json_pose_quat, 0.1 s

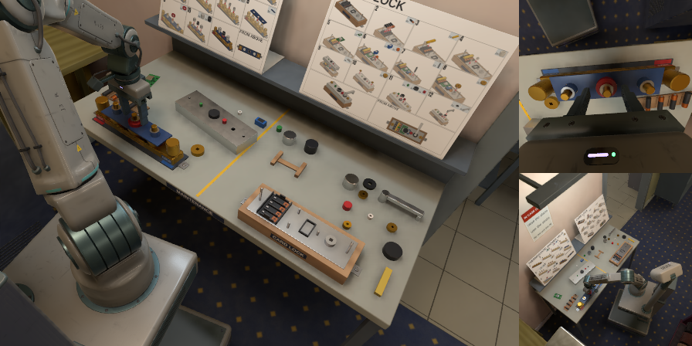R 453 205 89, 1 0 -100, 24 97 0, 58. Base. Camera -171 -319 745, 65 15 -75, 34 -94 11
{"arm": {"position": [0.453, 0.205, 0.089], "rotation": [0.003, 0.120, 0.993, 0.000], "gripper": 0.058}, "base": [0.000, 0.000, 0.000]}

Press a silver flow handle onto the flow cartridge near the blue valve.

{"arm": {"position": [0.458, 0.171, 0.119], "rotation": [0.002, 0.120, 0.993, -0.001]}}
